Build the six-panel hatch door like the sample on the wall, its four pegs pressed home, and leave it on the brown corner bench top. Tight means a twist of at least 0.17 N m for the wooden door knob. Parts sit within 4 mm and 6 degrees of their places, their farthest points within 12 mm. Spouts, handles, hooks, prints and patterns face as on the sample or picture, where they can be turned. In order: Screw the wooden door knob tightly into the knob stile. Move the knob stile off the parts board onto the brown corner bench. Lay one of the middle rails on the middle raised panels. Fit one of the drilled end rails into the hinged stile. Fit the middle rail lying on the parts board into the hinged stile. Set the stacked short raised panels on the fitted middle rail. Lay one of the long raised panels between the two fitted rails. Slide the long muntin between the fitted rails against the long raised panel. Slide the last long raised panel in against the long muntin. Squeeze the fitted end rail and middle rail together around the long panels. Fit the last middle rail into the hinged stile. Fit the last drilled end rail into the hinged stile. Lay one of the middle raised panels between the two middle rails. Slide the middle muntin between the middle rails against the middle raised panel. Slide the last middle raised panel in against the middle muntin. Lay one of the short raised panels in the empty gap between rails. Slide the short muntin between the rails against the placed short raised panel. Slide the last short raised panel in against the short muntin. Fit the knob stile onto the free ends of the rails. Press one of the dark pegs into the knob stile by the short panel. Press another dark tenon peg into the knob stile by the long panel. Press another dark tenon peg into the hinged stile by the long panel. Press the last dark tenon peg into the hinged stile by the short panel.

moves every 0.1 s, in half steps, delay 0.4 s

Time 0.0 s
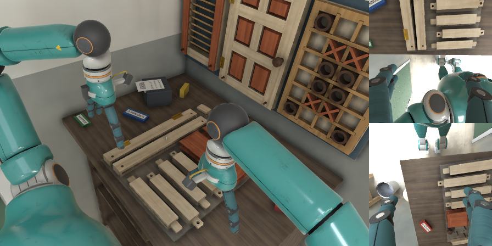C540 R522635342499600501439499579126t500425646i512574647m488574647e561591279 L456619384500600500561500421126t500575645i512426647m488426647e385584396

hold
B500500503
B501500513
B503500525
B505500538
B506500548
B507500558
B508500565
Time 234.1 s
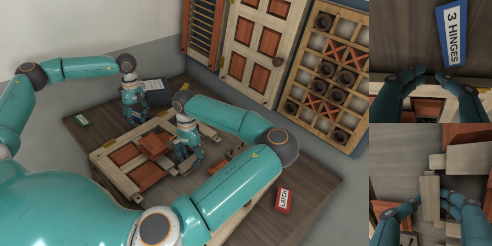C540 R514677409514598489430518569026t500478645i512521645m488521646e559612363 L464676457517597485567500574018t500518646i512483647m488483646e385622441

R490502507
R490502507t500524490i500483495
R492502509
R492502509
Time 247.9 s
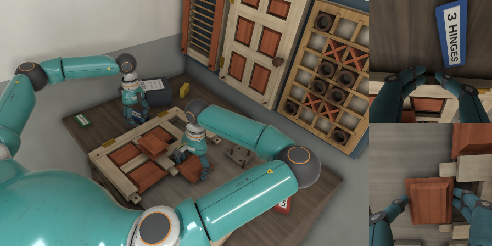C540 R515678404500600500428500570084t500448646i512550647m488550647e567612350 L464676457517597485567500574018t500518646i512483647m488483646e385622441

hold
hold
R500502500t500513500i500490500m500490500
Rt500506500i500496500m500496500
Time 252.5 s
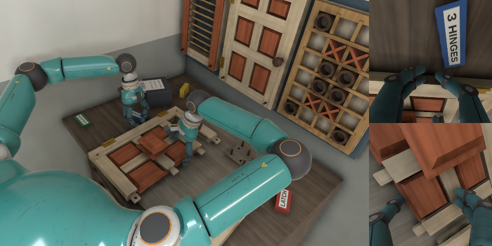C540 R504675423479596517465477591098t500441645i512556647m488556647e564613356 L464676457517597485567500574018t500518646i512483647m488483647e385622441

R511492492 L495496506
R517480502t500503500 L498482507
R524472519t500498500 L504466509
R536478535504496499500t500496500 L525462526503500498500
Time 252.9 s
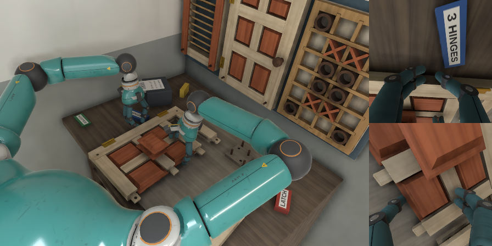C540 R504675423479596517465477591096t500443646i512556647m488556647e564613355 L464676457517597485567500574018t500518646i512483647m488483647e385622441

R549490548506490498500 L545468544508500494500
R558496557507490500500 L560480557513500490500
R559498558507492500500t500498499e494504515 L564494565513500488500
R544502545506494498500e494502512 L560500560512500489500
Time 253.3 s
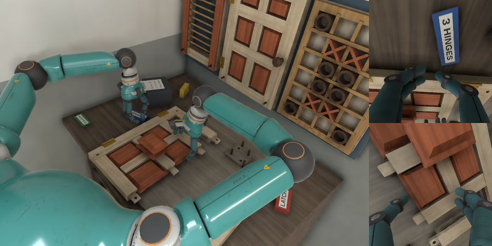C540 R509670425479596517464476590093t500446646i512556647m488556647e565612354 L464671460517597485567499574018t500518646i512483647m488483647e385621441

R526508528 L554500555510500490500
R511518512502498499500 L541498542508500491500
R501524502 L528500527508500494500
R494518495 L512500513
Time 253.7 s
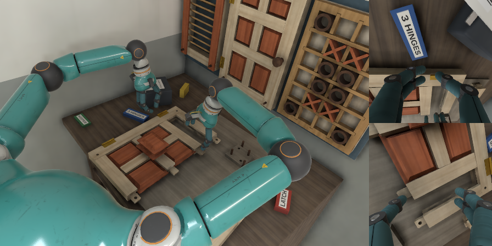C540 R521670437478595521458472586096t500443646i512556647m488556647e564614356 L477667473524597493567489573018t500518646i512483647m488483647e398620440

R491506492
R493500490
R491500492
L500502500
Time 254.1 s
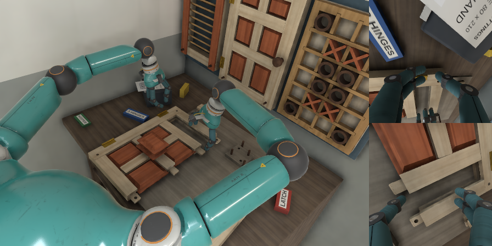C540 R523674439478595521457471585097t500442645i512556647m488556647e564616357 L485667481529596498566481572018t500518646i512483647m488483647e409622438

hold
R501498502
R502492503t500500501
R501478502
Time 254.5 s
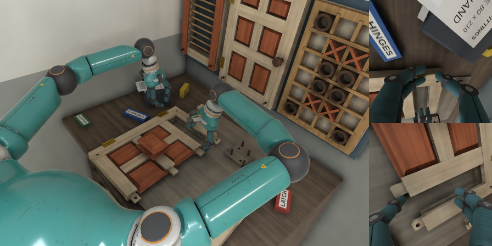C540 R521674437479595521457471585097t500442645i512556647m488556647e565616357 L486667481529596499566481572018t500518646i512483647m488483647e409622438

R499462498
R487444492
R469436486
R450448477495494494500t500500499
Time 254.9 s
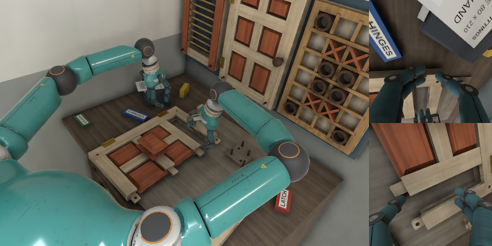C540 R521673438479595521457471585097t500442646i512556647m488556647e564616357 L486667481529596499566481572018t500518646i512483647m488483647e409622438

R437466470489486488500e470466527
R425482466486482485500e464466535
R418492464487482482500
R416496461488484484500
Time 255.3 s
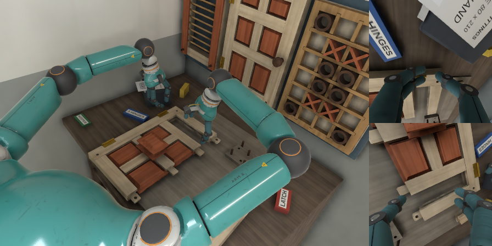C540 R517660435479595521456472585097t500442646i512556647m488556647e563612356 L486667481529596499566481572018t500518646i512483647m488483647e409622438

R417498460489484486500
R422500463489486486500
R430500467490488487500
R448500477493490490500e459480526
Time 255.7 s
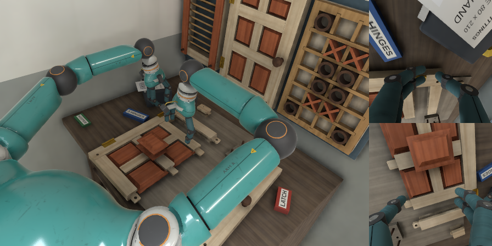C540 R500657427489599509443486581097t500442645i512556647m488556647e556605363 L485667481529596499566481572018t500518646i512483647m488483647e409622438

R466500485495492494500
R484500492
hold
hold
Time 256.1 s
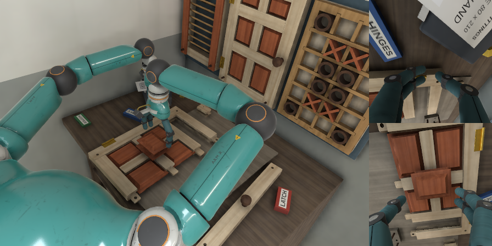C540 R484657419499600501434498575097t500442645i512556647m488556647e546601372 L485667481529596499566481572018t500518646i512483647m488483647e409622438

hold
hold
R501516502500496500500 L515518514
R502532503500490500500 L528534524500498500500
